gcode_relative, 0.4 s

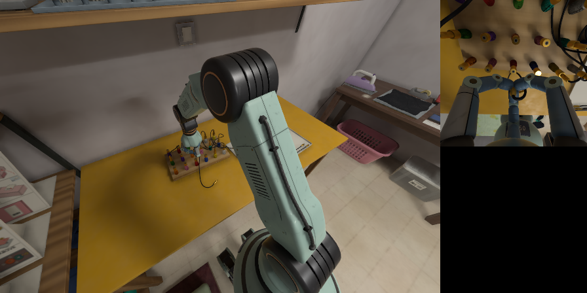R 496 13 129, -1 0 -100, -52 -85 1, 3, tips 0 -9 130, 8 4 130, -9 5 130. Base. Head -34 49. Camera 38 166 713, 55 -37 -75, -56 -83 0

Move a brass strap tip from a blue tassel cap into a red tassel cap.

G91 G1 X-0.1 Y0.2 Z-4.2 A0.6 B-0.1 C0.0 S6.6
